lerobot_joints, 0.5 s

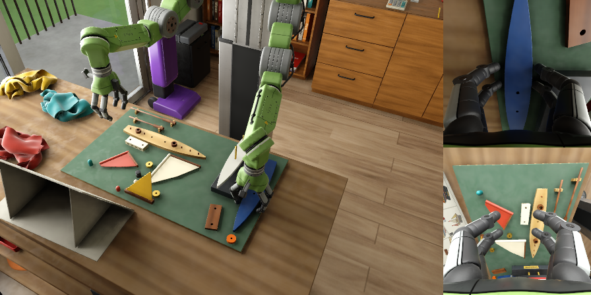R joints 5 -2 62 46 129 135 -56, 542 -236 181, 0 0 -100, -100 -1 0, 54, tips 18 -35 147, 18 35 146, -18 35 147, -18 -35 146. L joints 12 18 30 34 30 -98 108, 569 304 26, 0 0 -100, 0 -100 0, 57, tips 18 36 147, 18 -37 146, -18 -37 147, -18 37 147. Torso joints 817. Base. Camera 1243 534 935, -65 -32 -69, -45 89 1
{"right_j1.pos": 4.8, "right_j2.pos": -1.7, "right_j3.pos": 61.8, "right_j4.pos": 46.3, "right_j5.pos": 129.4, "right_j6.pos": 135.2, "right_j7.pos": -56.0, "right_grip.pos": 43, "right_thumb_x.pos": 18.0, "right_thumb_y.pos": -35.2, "right_thumb_z.pos": 146.5, "right_index_x.pos": 18.4, "right_index_y.pos": 35.0, "right_index_z.pos": 146.4, "right_middle_x.pos": -18.4, "right_middle_y.pos": 34.8, "right_middle_z.pos": 146.6, "right_ring_x.pos": -18.4, "right_ring_y.pos": -35.2, "right_ring_z.pos": 146.5, "left_j1.pos": 12.4, "left_j2.pos": 18.1, "left_j3.pos": 29.8, "left_j4.pos": 33.9, "left_j5.pos": 30.3, "left_j6.pos": -98.3, "left_j7.pos": 107.5, "left_grip.pos": 45, "left_thumb_x.pos": 18.2, "left_thumb_y.pos": 36.4, "left_thumb_z.pos": 146.6, "left_index_x.pos": 18.4, "left_index_y.pos": -36.8, "left_index_z.pos": 146.5, "left_middle_x.pos": -18.4, "left_middle_y.pos": -36.6, "left_middle_z.pos": 146.7, "left_ring_x.pos": -18.4, "left_ring_y.pos": 36.9, "left_ring_z.pos": 146.8, "t1.pos": 817.3, "forward.pos": 0.0, "left.pos": 0.0, "turn_left.pos": 0.0}

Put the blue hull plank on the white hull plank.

{"right_j1.pos": 4.8, "right_j2.pos": -1.5, "right_j3.pos": 61.6, "right_j4.pos": 46.1, "right_j5.pos": 129.4, "right_j6.pos": 135.2, "right_j7.pos": -55.9, "right_grip.pos": 43, "right_thumb_x.pos": 18.0, "right_thumb_y.pos": -35.4, "right_thumb_z.pos": 146.6, "right_index_x.pos": 18.4, "right_index_y.pos": 34.5, "right_index_z.pos": 146.5, "right_middle_x.pos": -18.4, "right_middle_y.pos": 34.3, "right_middle_z.pos": 146.6, "right_ring_x.pos": -18.4, "right_ring_y.pos": -34.8, "right_ring_z.pos": 147.2, "left_j1.pos": 12.4, "left_j2.pos": 18.5, "left_j3.pos": 29.1, "left_j4.pos": 33.6, "left_j5.pos": 29.9, "left_j6.pos": -97.4, "left_j7.pos": 107.2, "left_grip.pos": 35, "left_thumb_x.pos": 18.2, "left_thumb_y.pos": 27.9, "left_thumb_z.pos": 146.6, "left_index_x.pos": 18.4, "left_index_y.pos": -28.7, "left_index_z.pos": 146.4, "left_middle_x.pos": -18.4, "left_middle_y.pos": -28.5, "left_middle_z.pos": 146.5, "left_ring_x.pos": -18.4, "left_ring_y.pos": 28.4, "left_ring_z.pos": 146.7, "t1.pos": 817.2, "forward.pos": 0.0, "left.pos": 0.0, "turn_left.pos": 0.0}
